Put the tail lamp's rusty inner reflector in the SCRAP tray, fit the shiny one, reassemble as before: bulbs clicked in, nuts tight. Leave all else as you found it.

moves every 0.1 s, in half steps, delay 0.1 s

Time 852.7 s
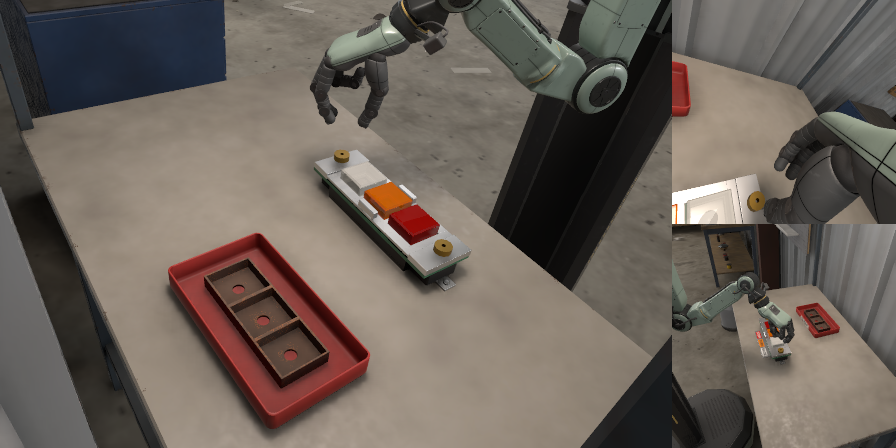C540 R515613451500600500402500518036t520529649i530583649m508583650r487548580e618597473

hold
hold
hold
hold
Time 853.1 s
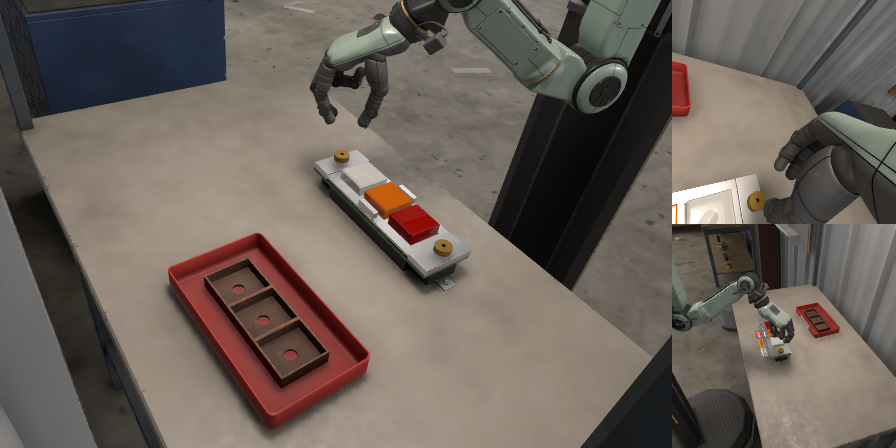C540 R515613451500600500402500518036t520529649i530583649m508583650r487548580e618597473

done
